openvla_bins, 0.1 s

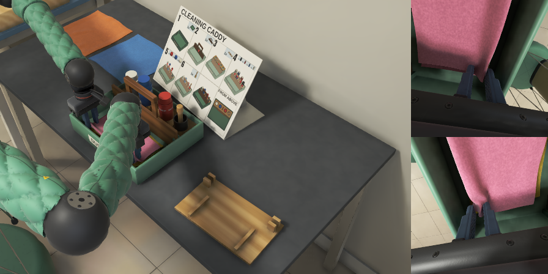R -222 61 1430, 0 69 72, 70 -52 49, 15. L -382 -51 1537, 0 69 73, -70 52 -49, 20. Base. Camera 1929, 0 -69 -72

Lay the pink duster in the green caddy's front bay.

128 128 128 128 128 128 47 128 128 128 128 128 128 47 128 128 128
